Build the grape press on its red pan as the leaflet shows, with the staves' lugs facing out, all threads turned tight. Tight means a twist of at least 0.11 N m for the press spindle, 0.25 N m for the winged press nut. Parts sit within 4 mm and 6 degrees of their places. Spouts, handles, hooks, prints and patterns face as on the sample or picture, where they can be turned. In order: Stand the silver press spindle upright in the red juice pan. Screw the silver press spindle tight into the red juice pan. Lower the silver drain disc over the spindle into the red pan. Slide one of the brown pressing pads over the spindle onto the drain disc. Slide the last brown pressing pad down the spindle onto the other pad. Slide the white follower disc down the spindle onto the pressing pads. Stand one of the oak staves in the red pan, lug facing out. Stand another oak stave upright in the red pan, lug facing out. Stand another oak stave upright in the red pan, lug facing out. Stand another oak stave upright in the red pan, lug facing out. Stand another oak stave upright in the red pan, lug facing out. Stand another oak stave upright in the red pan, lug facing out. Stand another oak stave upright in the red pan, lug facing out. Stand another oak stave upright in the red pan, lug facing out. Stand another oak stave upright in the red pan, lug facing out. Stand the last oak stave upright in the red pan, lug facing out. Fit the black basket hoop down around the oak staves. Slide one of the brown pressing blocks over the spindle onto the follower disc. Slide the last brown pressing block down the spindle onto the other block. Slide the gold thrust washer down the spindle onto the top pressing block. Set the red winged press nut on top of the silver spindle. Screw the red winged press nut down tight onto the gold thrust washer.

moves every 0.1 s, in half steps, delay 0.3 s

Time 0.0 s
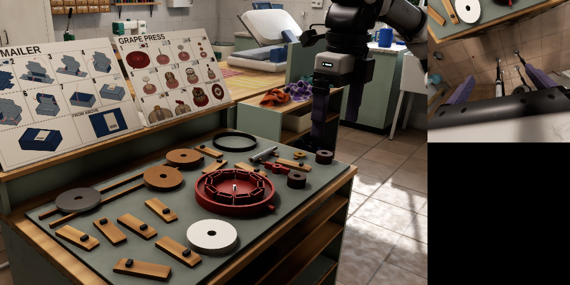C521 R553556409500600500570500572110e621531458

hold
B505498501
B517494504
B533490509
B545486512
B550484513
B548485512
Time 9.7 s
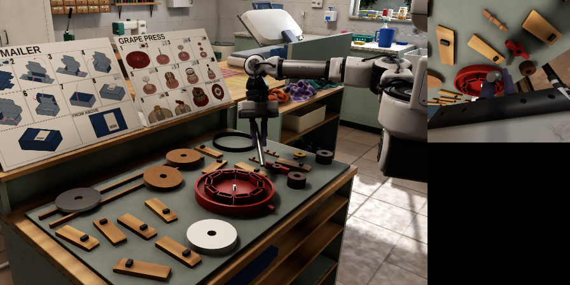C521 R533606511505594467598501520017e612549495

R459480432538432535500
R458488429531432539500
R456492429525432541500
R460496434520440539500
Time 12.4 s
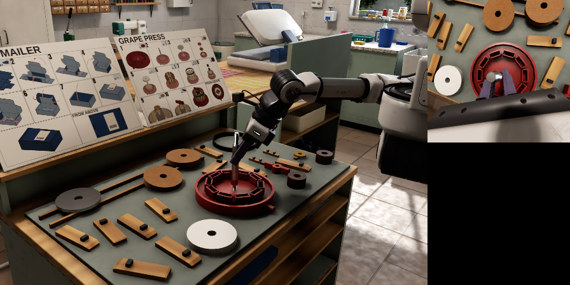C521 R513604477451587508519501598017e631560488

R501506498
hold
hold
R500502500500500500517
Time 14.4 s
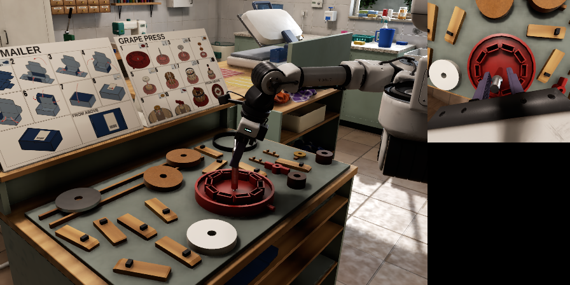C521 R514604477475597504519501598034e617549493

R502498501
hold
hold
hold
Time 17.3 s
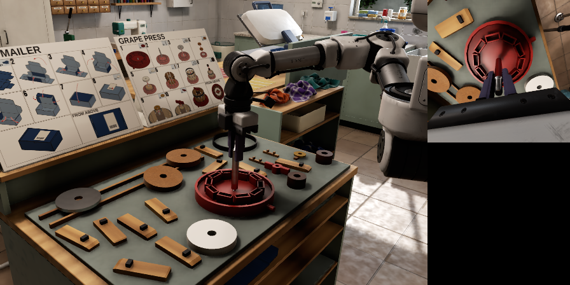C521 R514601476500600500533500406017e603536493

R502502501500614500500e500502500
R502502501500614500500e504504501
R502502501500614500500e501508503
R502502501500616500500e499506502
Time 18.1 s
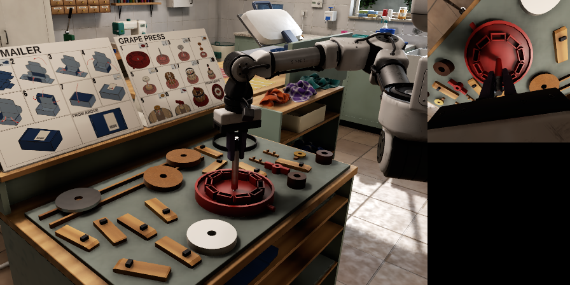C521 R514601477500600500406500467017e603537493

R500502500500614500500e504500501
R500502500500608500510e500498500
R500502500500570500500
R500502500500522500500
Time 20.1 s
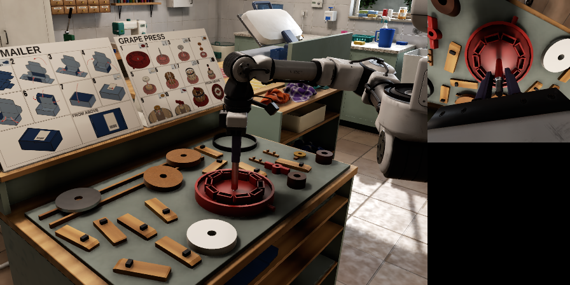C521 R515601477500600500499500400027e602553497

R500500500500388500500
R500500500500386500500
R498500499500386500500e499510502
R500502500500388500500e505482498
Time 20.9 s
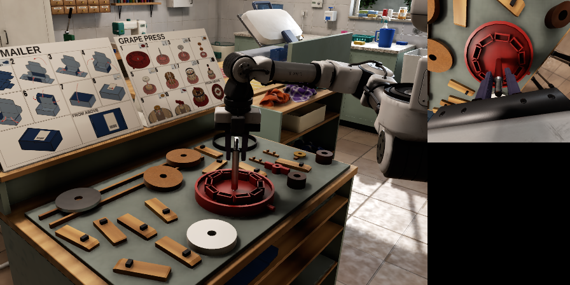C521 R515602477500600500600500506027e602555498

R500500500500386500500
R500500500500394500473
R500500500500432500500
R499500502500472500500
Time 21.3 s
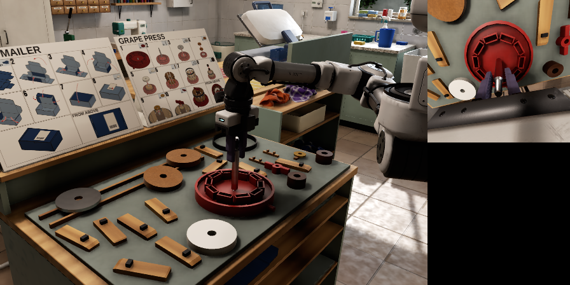C521 R514601477500600500563500577027e602556498

hold
hold
R500500500500500500500
hold
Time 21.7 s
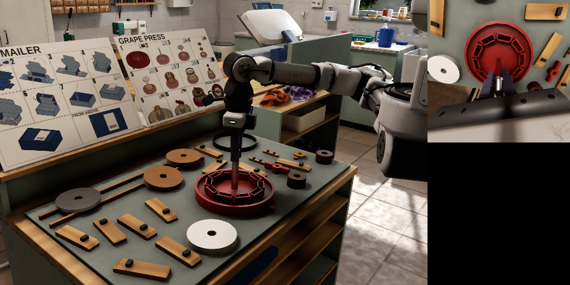C521 R514601476500600500527500596017e601557498

hold
R500500500500546500500
R500500500500592500500e508472496
R500500500500612500500
R500500500500612500500
R500500500500614500500
R502500501500614500500
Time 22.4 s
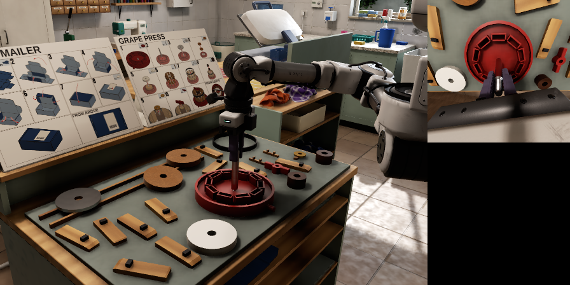C521 R514601476500600500556500583017e602555498

R502500501500614500500
R500500500500614500500
R500500500500614500500
R502500501500612500500
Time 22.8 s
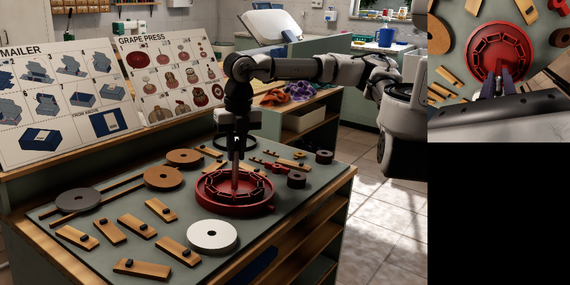C521 R514601476500600500599500515017e603549497

R502500501500612500500
R502500501500614500500
R502500501500614500500
R502500501500614500500e501474492
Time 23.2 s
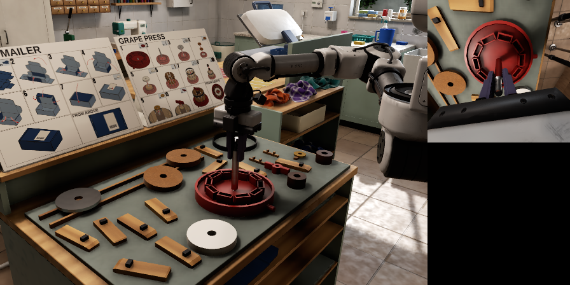C521 R514602476500600500578500438017e603542495

R502500501500614500500e500500500
R502500501500614500500
R502500501500612500500e501508503
R502500501500612500500e502504501
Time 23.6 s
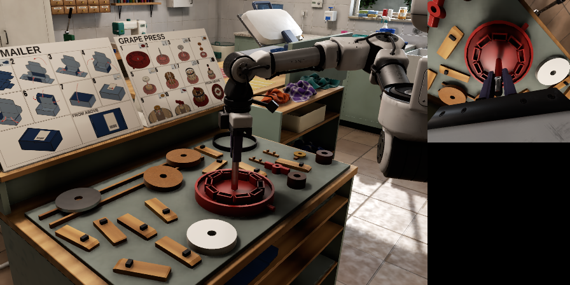C521 R514602476500600500507500400017e603536493

R500500500500614500500e501496498
R500500500500614500500e497504501
R500500500500614500500
R500500500500614500500e502500501
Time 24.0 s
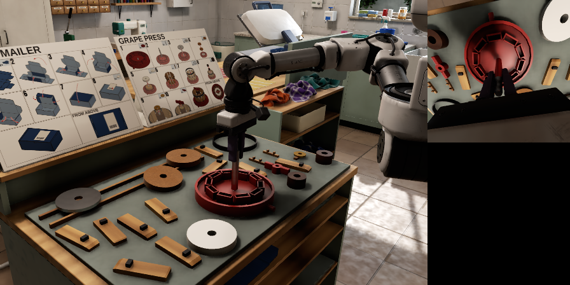C521 R514602477500600500432500427017e603536493

R502500501500614500500e504504501
R500500500500614500500
R500500500500614500500
R500500500500606500510e500468487
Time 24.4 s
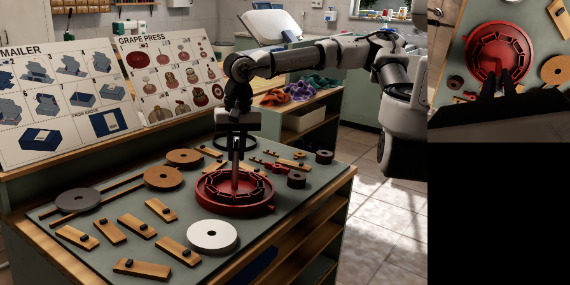C521 R514602477500600500400500501017e603536493

R500500500500568500500
R500500500500522500500
R500500500500460500500
R500500500500412500500
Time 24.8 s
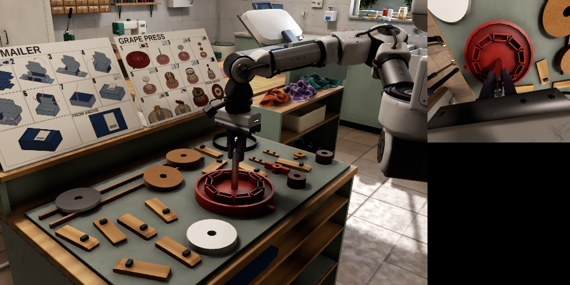C521 R515602477500600500432500573017e603531491

R500500500500390500500
R500500500500386500500
R500500500500386500500e503540514
R500500500500386500500
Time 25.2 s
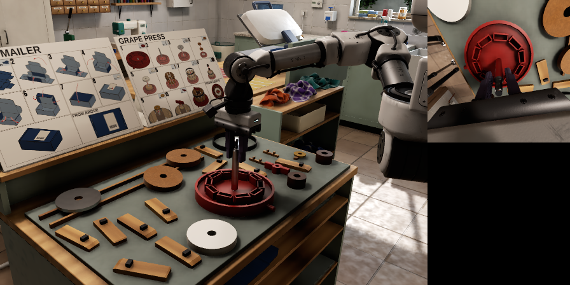C521 R515602476500600500414500550027e603535493

R500502500500386500500
R500500500500386500500
R500500500500386500500
R500500500500386500500e499536508
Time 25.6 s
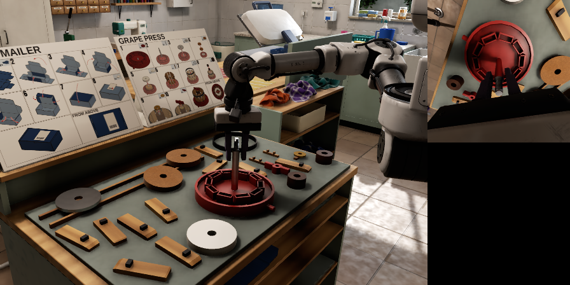C521 R515602476500600500405500470027e603543495

R500500500500386500500
R500500500500386500500
R500500500500386500500
R500500500499386502500
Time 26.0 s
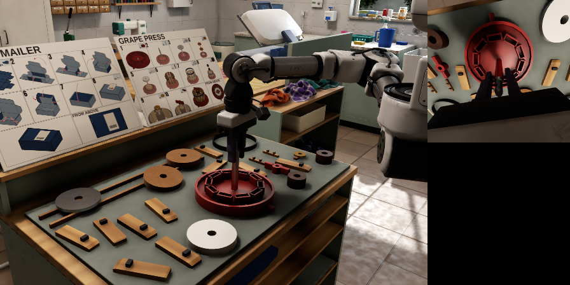C521 R515602476500600500449500414027e603548496

R500500500500384500500
R500502500500384500500
R498500499500386500500
R500500500500386500500e504492499
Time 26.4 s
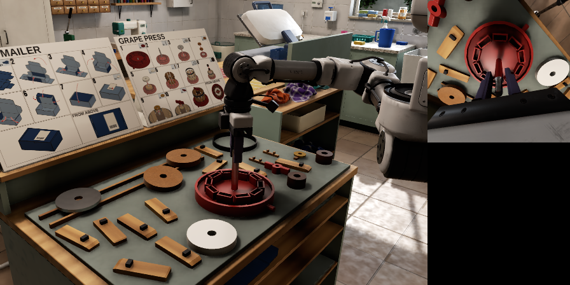C521 R515602476500600500529500404027e602553497

R500500500500386500500
R502500501500386500500
R500500500500386500500
R499500502500386500500e503488499
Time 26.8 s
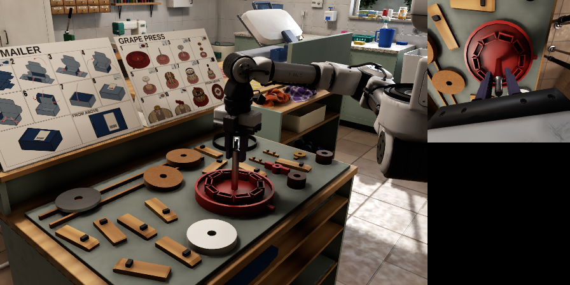C521 R514602476500600500591500458027e602556498

R500500500500386500500
R500500500500386500500
R500500500500386500500
R500500500500392500473
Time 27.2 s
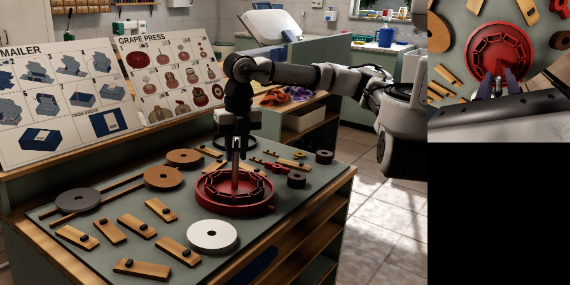C521 R514602477500600500592500539027e602556498

R501500498500430500500
R500500500500470500500
hold
hold
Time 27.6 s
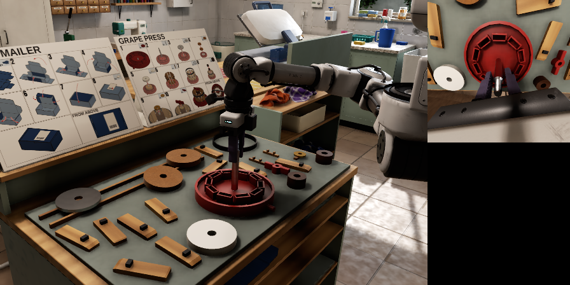C521 R515602477500600500535500594027e601559498

hold
hold
R500500500500546500500
R500500500500592500500
R499500502500614500500
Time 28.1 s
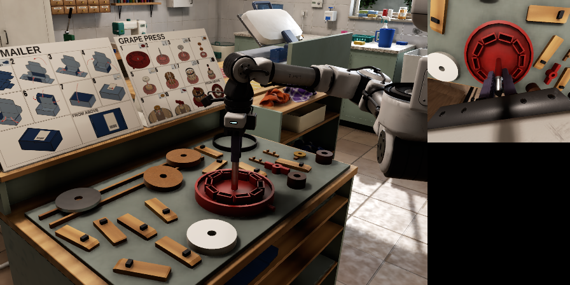C521 R515602476500600500522500597017e601559498

R499500502500614500500
R499500502500614500500
R499500502500614500500
R499500502500614500500
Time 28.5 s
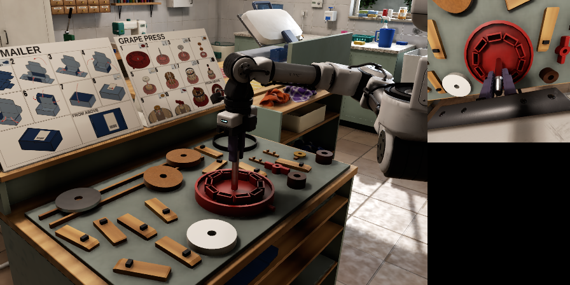C521 R515602476500600500569500573017e602556498

R501500503500616500500
R501500503500616500500
R501500503500614500500
R501500503500614500500
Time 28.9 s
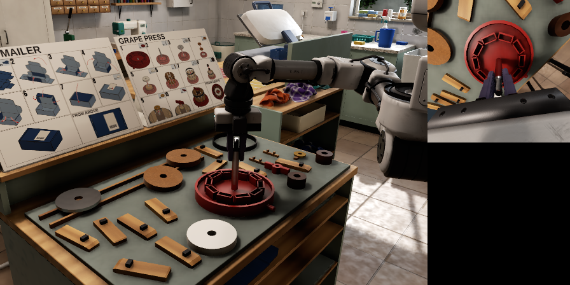C521 R514602476500600500600500498017e602551497

R502500501500614500500
R502500501500614500500
R502500501500614500500
R502500501500614500500
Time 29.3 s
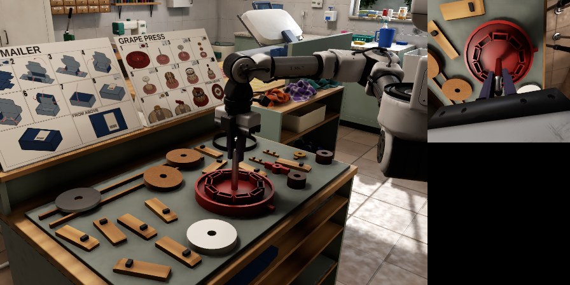C521 R514602476500600500566500425017e603545496

R502500501500616500500
R502500501500616500500e501490496
R502500501500614500500
R502500501500614500500e502502501
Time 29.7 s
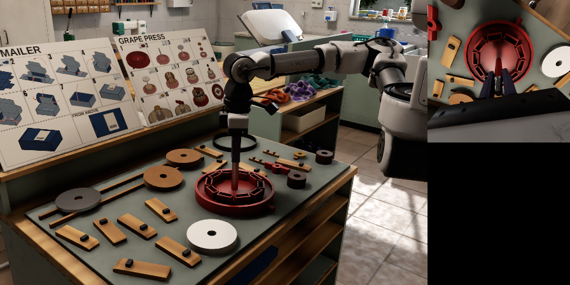C521 R514602476500600500489500401017e603538494

R503500499500614500500e501506503
R501500498500614500500
R501500498500614500500e500502500
R501500498500614500500e502504501
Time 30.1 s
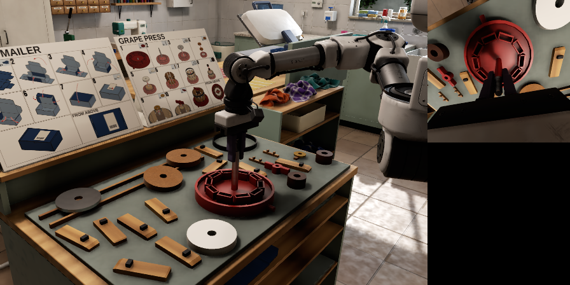C521 R514602477500600500419500442017e603536493

R500500500500614500500e501496498
R500500500500614500500e502500501
R500500500500608500510
R500500500500570500500e501494498
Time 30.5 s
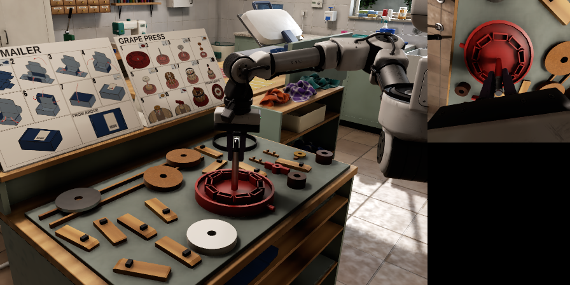C521 R514602477500600500402500521017e603536493

R500500500500522500500
R500500500500460500500
R500500500500412500500
R500500500500390500500
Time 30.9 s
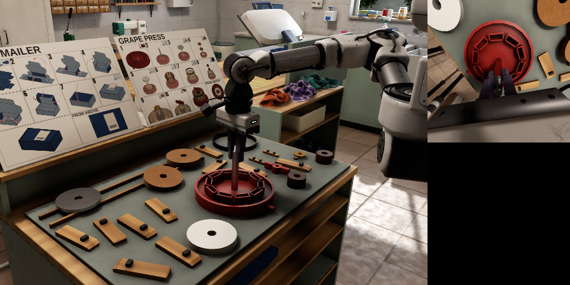C521 R515602477500600500439500580017e603534493

R500500500500386500500
R500500500500386500500e500538511
R500500500500386500500
R500502500500386500500
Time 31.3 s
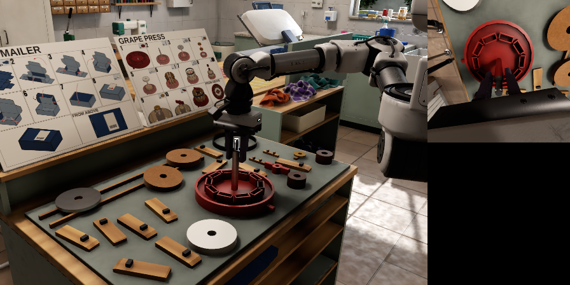C521 R515602477500600500409500541027e603539494

R500502500500386500500
R500500500500386500500
R500500500500386500500e500530506
R500500500500386500500
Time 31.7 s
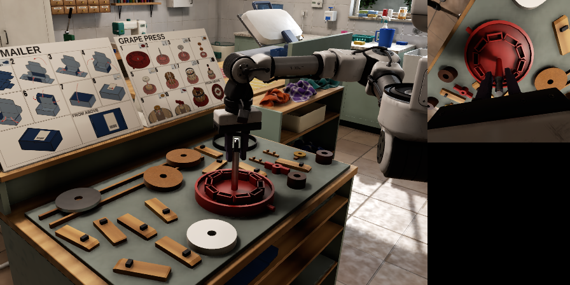C521 R515602477500600500408500460027e603546496

R500500500500386500500
R498500499500386500500
R500500500500386500500e494532504
R500500500500386500500
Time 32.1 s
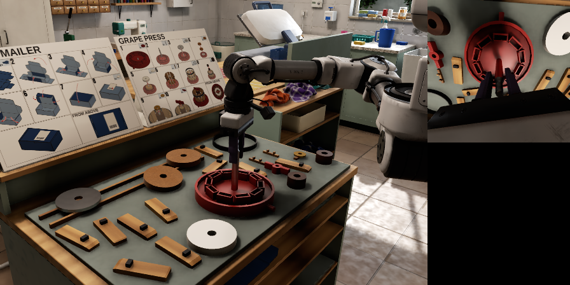C521 R515602477500600500468500405027e602552497

R500500500500384500500e504494499
R500500500500384500500e505480498
R500500500500386500500
R500500500500386500500
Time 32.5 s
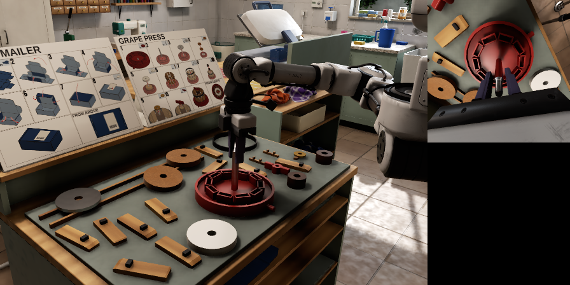C521 R514602477500600500548500412027e601558498

R500500500500386500500e500502500
R500500500500386500500e501486498
R500500500500386500500
R500500500500386500500
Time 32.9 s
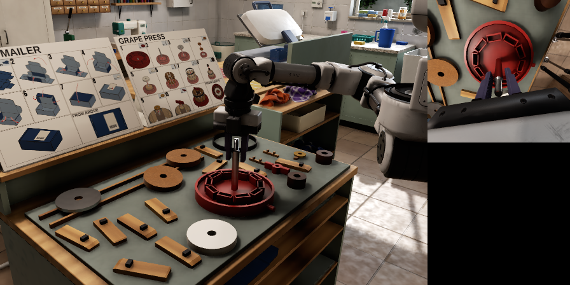C521 R515602477500600500597500478027e602557498

R500500500500386500500e497512501
R500500500500386500500e501486498
R500500500500392500473
R500500500500430500500
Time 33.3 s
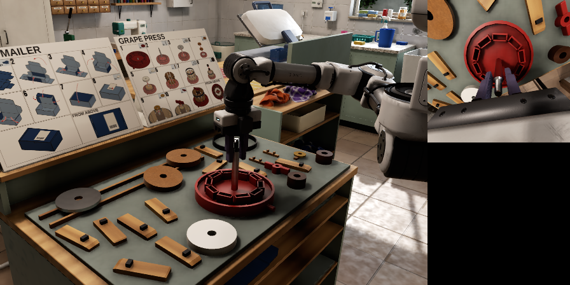C521 R515602477500600500582500557027e602557498

R500500500500470500500
hold
hold
hold
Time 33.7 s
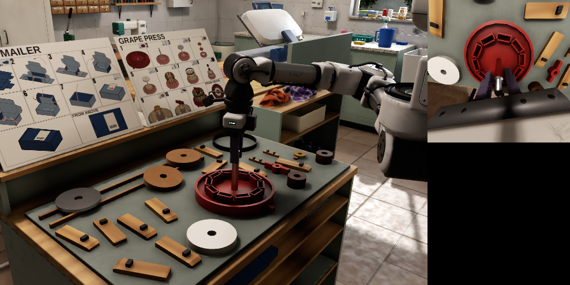C521 R515602476500600500526500597027e602557498

hold
R500500500500546500500
R500500500500592500500
R500500500500612500500
R500500500500614500500
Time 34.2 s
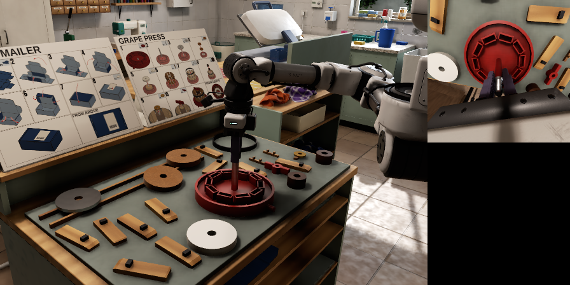C521 R514602476500600500522500597017e602557498

R500500500500616500500
R502500501500614500500e505466493
R502500501500614500500
R502500501500614500500
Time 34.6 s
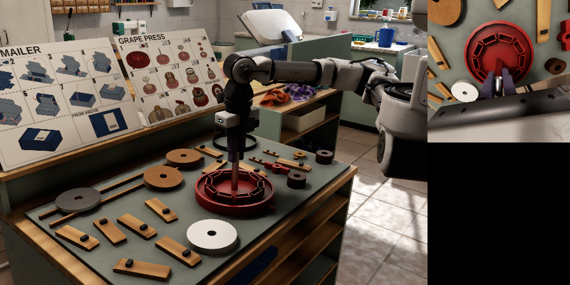C521 R514602476500600500582500557017e602552497

R500500500500614500500
R500500500500614500500
R502500501500616500500
R502500501500616500500
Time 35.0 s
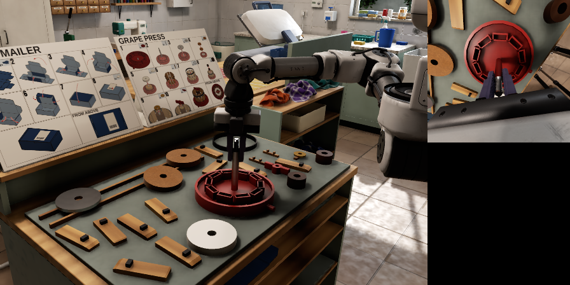C521 R514602476500600500597500478017e603546496

R502500501500614500500
R502500501500614500500e500482494
R502500501500614500500e501496498
R500500500500614500500
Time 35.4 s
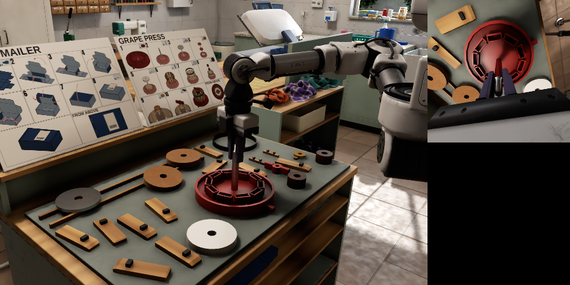C521 R514602476500600500549500413017e603539494

R500500500500614500500e499504502
R500500500500614500500
R502500501500614500500e501496498
R502500501500616500500e502504501
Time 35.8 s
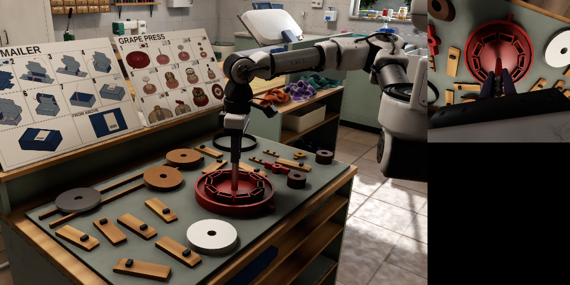C521 R514602477500600500468500405017e603535493

R500500500500616500500e502502501
R500500500500614500500e501512504
R500500500500614500500
R500500500500614500500e500482494
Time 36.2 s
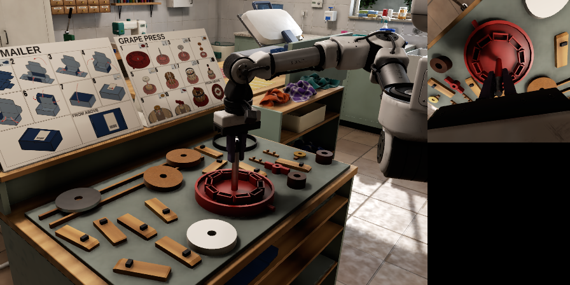C521 R514602477500600500408500460017e603536493

R500500500500614500500e503490497
R500500500500608500510e499506502
R500500500500570500500
R500500500500522500500
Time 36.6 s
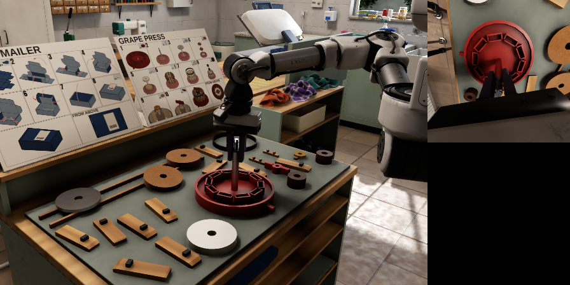C521 R515602477500600500409500541017e603535493

R500500500500462500500
R500500500500412500500
R500500500500390500500
R500500500500386500500e500542513
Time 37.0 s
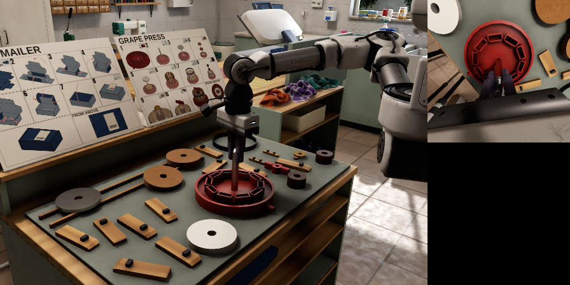C521 R515602477500600500440500580022e603535493

R500500500500386500500
R500500500500386500500
R500500500500386500500
R500500500500386500500
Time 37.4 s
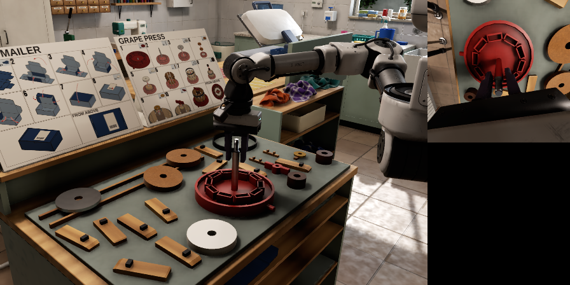C521 R515602476500600500402500521027e603541495

R500500500500386500500
R500500500500386500500e500532506
R500500500500386500500
R500500500500386500500
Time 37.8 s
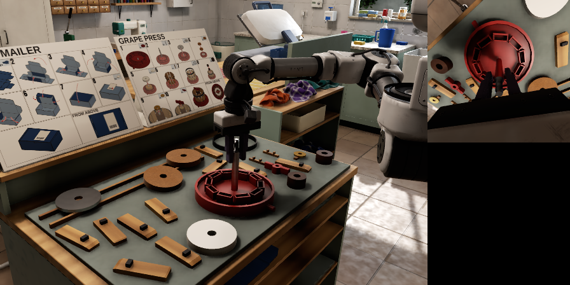C521 R515602476500600500418500442027e603548496

R500500500500386500500
R500502500500386500500
R500502500500386500500
R500500500500386500500e502504501
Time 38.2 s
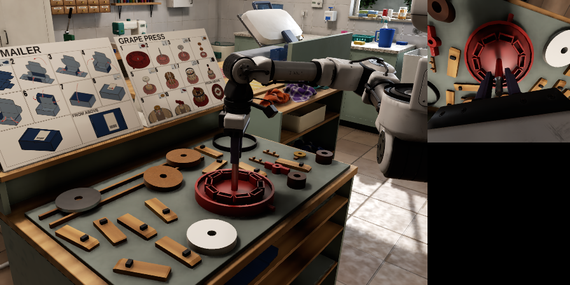C521 R515602477500600500488500401027e602554497

R500498500500384500500e503490499
R500500500500386500500
R500500500500386500500
R500500500500386500500e497512501
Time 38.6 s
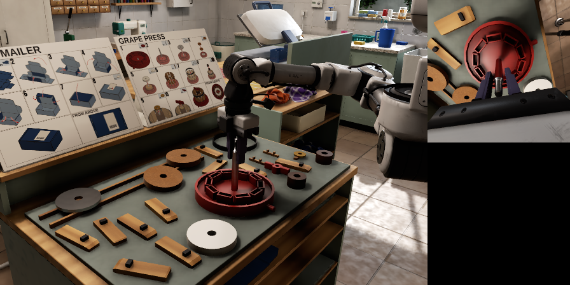C521 R515603477500600500565500424027e602557498

R500500500500386500500e501486498
R500500500500386500500
R500500500500386500500
R500500500500386500500
